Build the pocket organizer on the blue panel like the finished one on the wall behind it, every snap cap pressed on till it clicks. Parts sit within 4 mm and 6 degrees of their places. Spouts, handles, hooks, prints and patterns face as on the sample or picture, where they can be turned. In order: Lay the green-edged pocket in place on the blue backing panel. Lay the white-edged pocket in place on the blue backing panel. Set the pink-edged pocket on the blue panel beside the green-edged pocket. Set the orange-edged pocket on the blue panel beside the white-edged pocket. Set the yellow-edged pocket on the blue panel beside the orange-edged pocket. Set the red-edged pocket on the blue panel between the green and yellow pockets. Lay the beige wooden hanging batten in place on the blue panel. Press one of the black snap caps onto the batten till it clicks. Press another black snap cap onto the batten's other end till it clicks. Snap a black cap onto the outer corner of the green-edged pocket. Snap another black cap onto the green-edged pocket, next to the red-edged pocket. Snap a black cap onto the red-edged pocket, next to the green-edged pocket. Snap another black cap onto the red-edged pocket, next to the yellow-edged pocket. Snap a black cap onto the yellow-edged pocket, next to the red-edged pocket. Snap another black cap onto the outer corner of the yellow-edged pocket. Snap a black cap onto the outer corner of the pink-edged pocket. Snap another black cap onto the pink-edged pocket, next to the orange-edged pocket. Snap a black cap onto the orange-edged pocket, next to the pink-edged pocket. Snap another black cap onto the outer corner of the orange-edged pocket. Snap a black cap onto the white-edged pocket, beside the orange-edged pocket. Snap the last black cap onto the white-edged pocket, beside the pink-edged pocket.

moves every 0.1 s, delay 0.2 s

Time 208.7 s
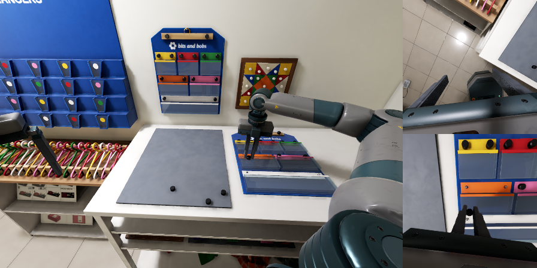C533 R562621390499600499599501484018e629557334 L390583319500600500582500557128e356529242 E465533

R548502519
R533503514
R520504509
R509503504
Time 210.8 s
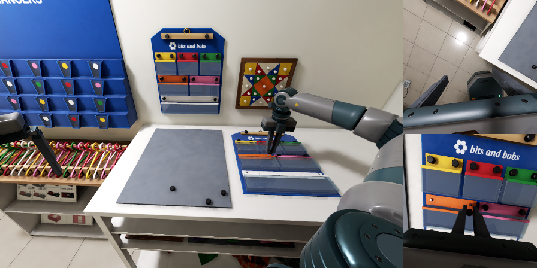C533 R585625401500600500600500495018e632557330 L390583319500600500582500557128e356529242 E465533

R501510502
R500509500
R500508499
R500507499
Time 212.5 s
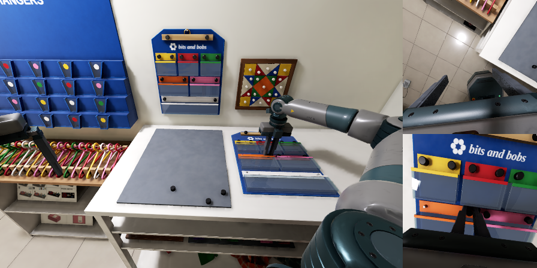C533 R585632404500600500600500495018e631558333 L390583319500600500582500557128e356529243 E465533

R500497499
hold
hold
hold
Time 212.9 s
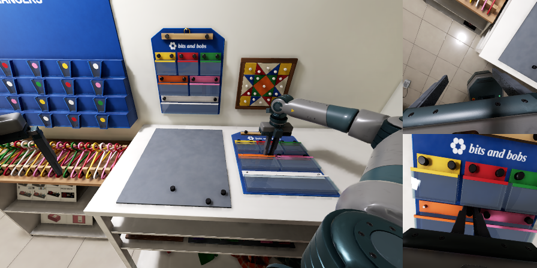C533 R585632403500600500600500495018e631558332 L390583319500600500582500557128e356529242 E465533

R500497499500499500500
hold
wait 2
R500497499500500500511
hold
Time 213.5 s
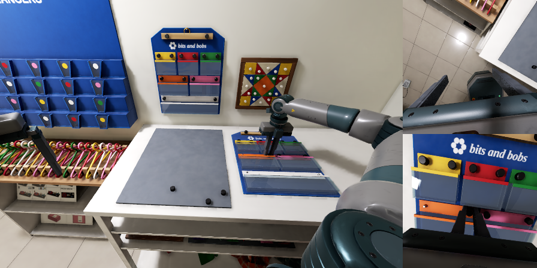C533 R585632403500600500600500496018e631558331 L390583319500600500582500557128e356529241 E465533

hold
hold
R500495498
R500488498
R493479496
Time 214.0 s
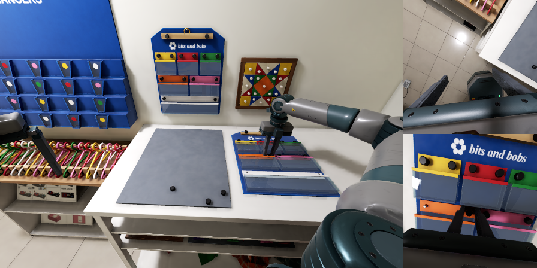C533 R585631403500600500600500496029e631558331 L390583319500600500582500557128e356529242 E465533

R482473491
R464474483500500500503
R445480473
R430487466
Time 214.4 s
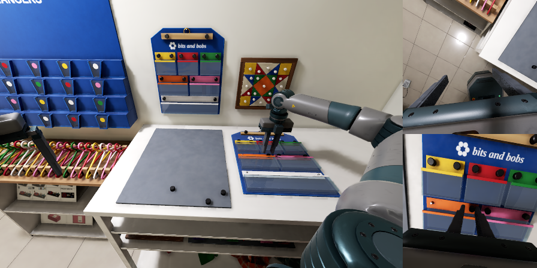C533 R580624401499600500600501495032e630557332 L390583319500600500582500557128e356529242 E465533

R422493462e476496526 Le501500502
R418497460500500500500e469495531
R416498460e464494535
R416498459e455495539
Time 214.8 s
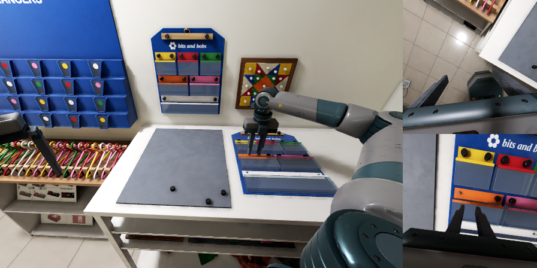C533 R556621390500600500600500496032e624556339 L390583319500600500582500557128e356529242 E465533

R416498459e448496541
R416499458e443495541
R416499459e434493541
R416499459
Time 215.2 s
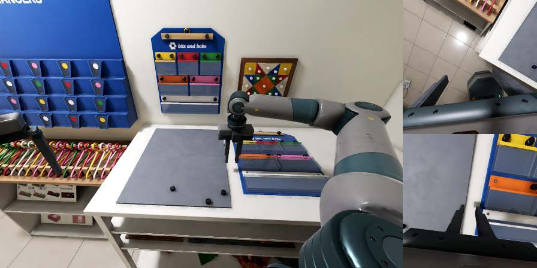C533 R528621377500600500600500495032e609555352 L390583319500600500582500557128e356528242 E465533

R415498459
R418499459
R422500461
R432502466e427500519
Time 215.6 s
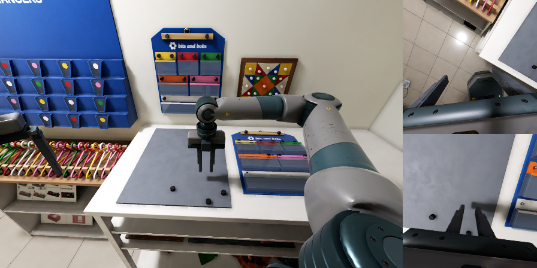C533 R500621364500600500600500495032e584553365 L390583319500600500582500557128e356528242 E465533

R443505472e438501513
R459508479e452502507
R473510486
R486509492
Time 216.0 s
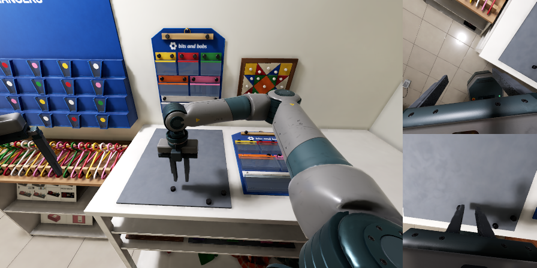C533 R480623355500600500600500496032e563553370 L390583319500600500582500557128e357528242 E465533

hold
hold
hold
R500500499
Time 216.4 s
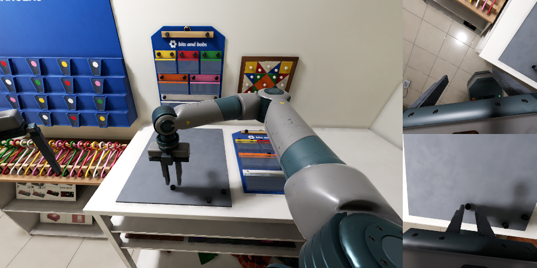C533 R476623353500600500600500495032e559552371 L390581319500600500582500557128e357527242 E465533

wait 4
R501499499
hold
hold
R500503499 Le499498502
R498507499
R497513499
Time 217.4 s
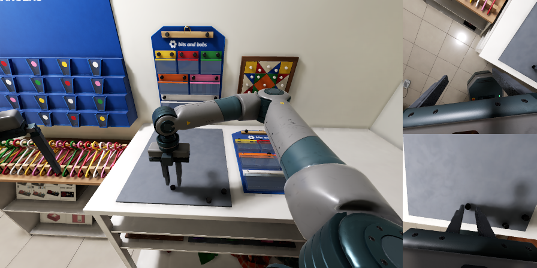C533 R476624353500600500600500495032e559552371 L390581319500600500582500557128e357528242 E465533

R496517499
R497515499
R499511499
hold
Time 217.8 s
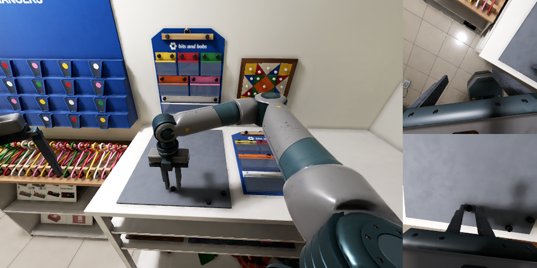C533 R475631353500600500600500496032e557556371 L390583319500600500582500557128e356529242 E465533

hold
hold
R500500499500500500468
hold
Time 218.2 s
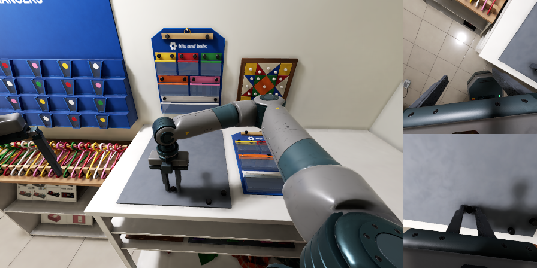C533 R475632353500600500600500495032e557557371 L390583319500600500582500557128e356529242 E465533

hold
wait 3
R500493500
R501486500
R508477504
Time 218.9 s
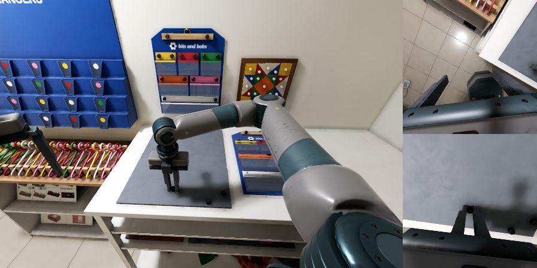C533 R475632353500600500600500496018e557557371 L390583319500600500582500557128e356529242 E465533

R517471509
R534473520
R549480529
R562488537e563497486
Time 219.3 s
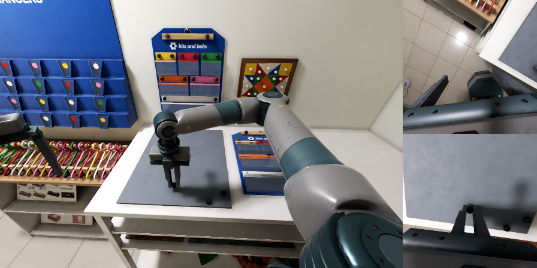C533 R478625355500600500600500496018e563553370 L390583319500600500582500557128e356529242 E465533

R569494540e569498481
R572497542
R573498543
R573499543
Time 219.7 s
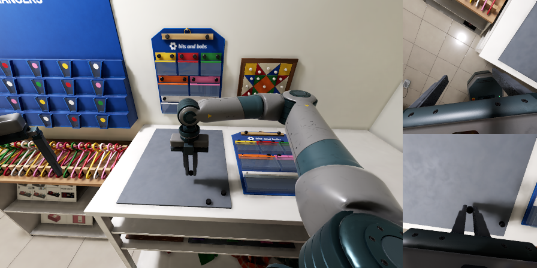C533 R498621367499600499600501496018e586552364 L390583319500600500582500557128e356529241 E465533

R574499543
R574499543
R572499543e540502474
R567499540e533501477
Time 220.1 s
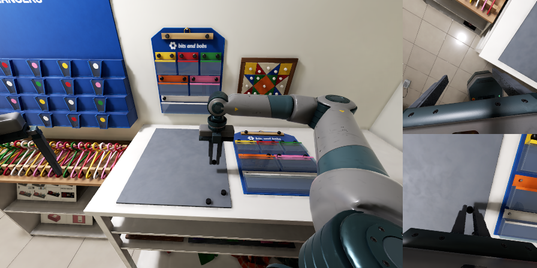C533 R522621382499600499600501496018e606554354 L390583319500600500582500557128e356528242 E465533

R560500536501500499500e525499481
R550501530e519503486
R540502524e511503491
R527504517e506502495
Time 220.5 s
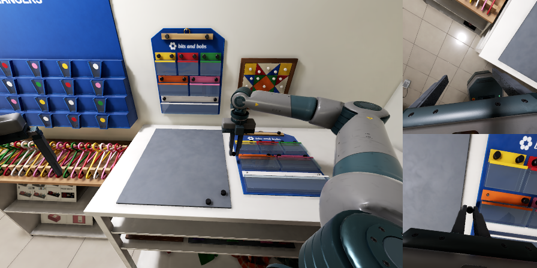C533 R544622395499600499600501496018e616555347 L390583319500600500582500557128e356529242 E465533

R516505511
R508503505
hold
hold
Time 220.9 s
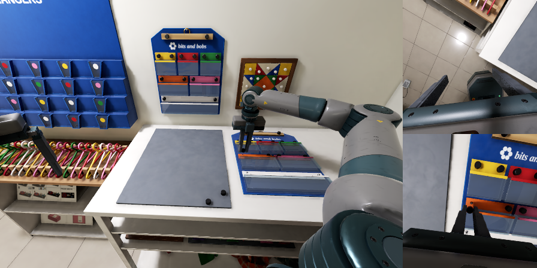C533 R553623401500600500600500496018e618556345 L390583319500600500582500557128e356529242 E465533

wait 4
R499498499
hold
hold
R499502500
R499507501
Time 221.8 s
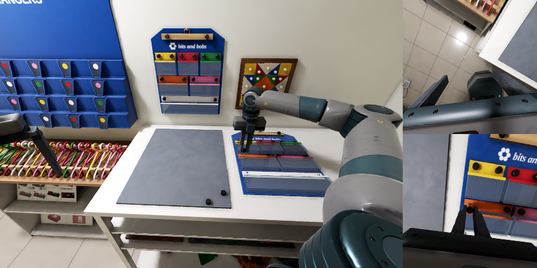C533 R553624401500600500600500496018e618556345 L390583319500600500582500557128e356529242 E465533

R499512502
R499514502
R499514501
R499512500
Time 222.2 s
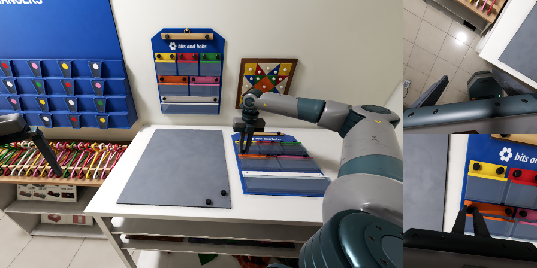C533 R553627402500600500600500496018e617556346 L390583319500600500582500557128e356529242 E465533

R499510499
R499509499
hold
hold
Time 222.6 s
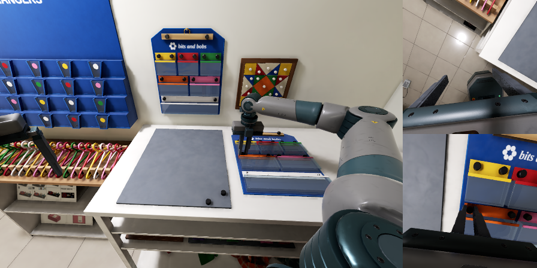C533 R553630403500600500600500496018e617557346 L390583319500600500582500557128e356529242 E465533

hold
hold
R500504498
R500507498
R500511498
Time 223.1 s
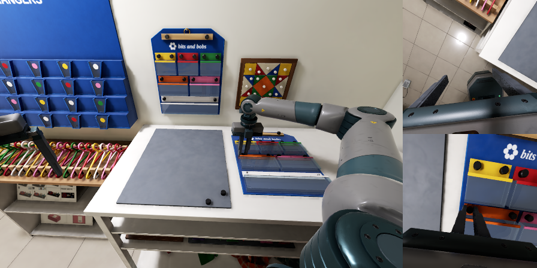C533 R553632403500600500600500496018e617558346 L390583319500600500582500557128e356529242 E465533

R500514499
R499514499
hold
R499509499
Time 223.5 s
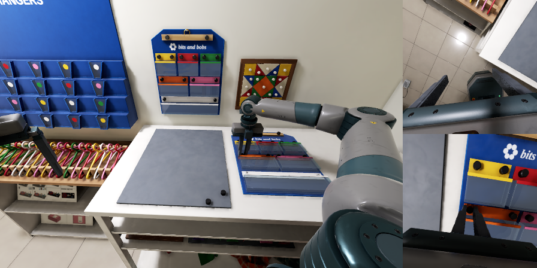C533 R553632404500600501600500495018e617558347 L390583319500600500582500557128e356529243 E465533

R499503498
R499499498
R499497498
hold
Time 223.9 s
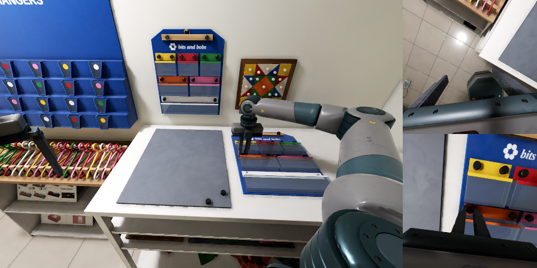C533 R553632403501600500600499495018e616558347 L390583319500600500582500557128e356529242 E465533

hold
hold
hold
hold
R499497499500500500511
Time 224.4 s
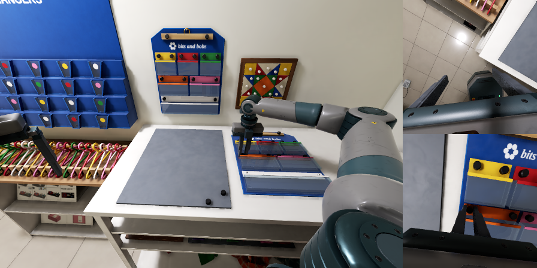C533 R553632402500600500600500495018e617558346 L390583319500600500582500557128e356529241 E465533

hold
hold
hold
R500495499
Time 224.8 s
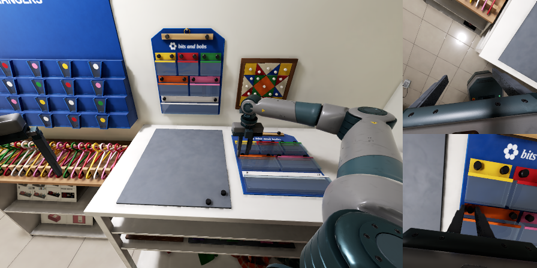C533 R553632402500600500600500495029e617558346 L390583319500600500582500557128e356529242 E465533

R500490499
R498481495
R495473489
R487472476500500500503
R479478460
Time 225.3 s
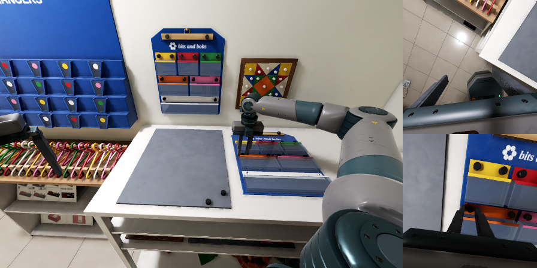C533 R553628402500600500600500495029e617557346 L390583319500600500582500557128e356529241 E465533

R470486446
R465493435
R461497429e493497504
R460499426e489496509
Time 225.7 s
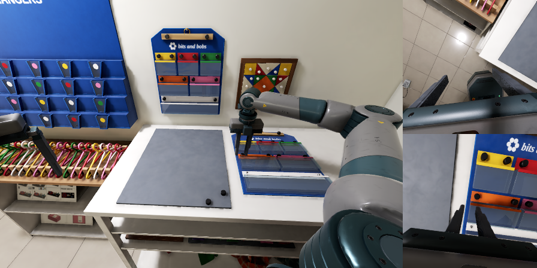C533 R545622389500600500600500495032e618556345 L390583319500600500582500557128e356529242 E465533

R461499428e485496513
R464500433e480497516
R469503442e478498517
R475507452
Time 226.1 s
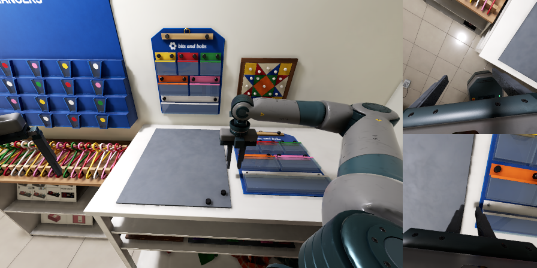C533 R532621366500600501600500495032e614555348 L390583319500600500582500557128e356529242 E465533

R482510464
R488511477
R494508487
R497505494
